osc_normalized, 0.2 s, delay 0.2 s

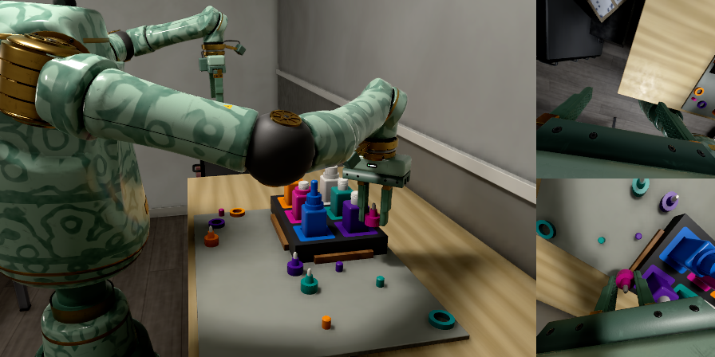R 565 -185 109, 0 0 -100, -69 73 -1, 29. L 367 458 253, 1 0 -100, 0 -100 0, 110. Base. Camera 196 -868 449, 22 92 -33, 97 -24 -2

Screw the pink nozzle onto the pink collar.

[-0.098, 0.204, 0.162, 0.005, 0.003, 0.250, 0.74, 0.000, 0.000, 0.000, 0.000, 0.000, 0.000, -1.00, 0.000, 0.000, 0.000]
